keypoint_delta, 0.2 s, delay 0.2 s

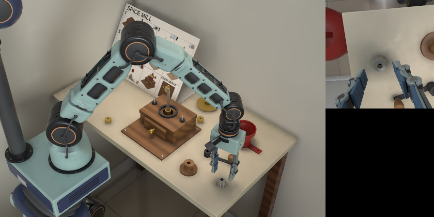R 207 1169 1027, 0 100 -1, -84 1 55, 52. Base. Camera 1240, 0 66 75, 100 0 0

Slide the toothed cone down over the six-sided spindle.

R500515500493500491507500509
